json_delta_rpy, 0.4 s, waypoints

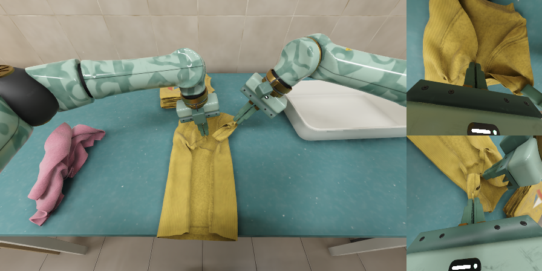R 574 -107 95, 4 50 -86, 49 74 46, 3. L 572 -4 43, 1 -18 -98, 9 -98 18, 2. Base. Head 0 49. Camera 226 0 417, 66 0 -75, 0 -100 0

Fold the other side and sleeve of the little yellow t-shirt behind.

{"right": {"position": {"x": 0.0, "y": 0.1, "z": -0.1}, "grip": 0.05}, "left": {"position": {"x": 11.2, "y": -9.1, "z": 2.6}, "rotation": {"roll": -4.0, "pitch": 0.2, "yaw": 2.3}}, "base": {"forward": 0.2, "left": 0.0, "turn_left": 0.0}, "head": {"pan": -0.1, "tilt": 0.0}}
